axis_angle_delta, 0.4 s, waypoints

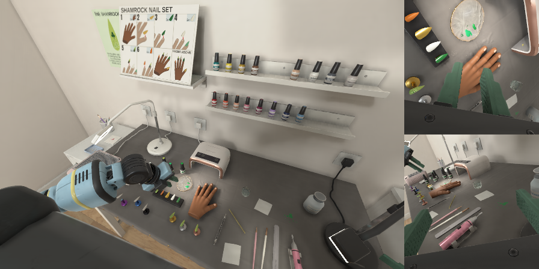R 345 -383 162, 57 82 -7, 82 -57 -9, 110. L 433 268 148, 48 -25 -84, 58 -64 51, 24. Base. Head 19 38. Camera 113 28 692, 75 26 -61, 32 -95 0

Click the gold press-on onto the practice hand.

left position: -1.1 2.1 -5.2; rotation: 0.65 -0.09 -0.76 36.4
base: 0.0 0.1 0.0
head: -0.1 0.1
